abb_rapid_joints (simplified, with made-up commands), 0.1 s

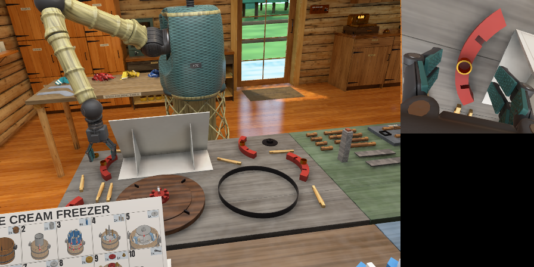R joints 136 48 -4 120 -83 -29 42, 534 -475 68, -1 1 -100, 0 100 1, 86. Torso joints 746. Base. Camera 1705 -115 696, -90 7 -43, 10 99 -5
MoveAbsJ [135.6,47.9,-4.0,119.9,-83.2,-28.8,42.4], v10, fine, tool0;
g_MoveTo 86.3;
Set_torso [745.7];
Set_base [0.0,0.0,0.0];

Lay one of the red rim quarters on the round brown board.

MoveAbsJ [135.2,48.0,-3.9,119.6,-83.2,-28.7,42.2], v20, fine, tool0;
g_MoveTo 46.3;
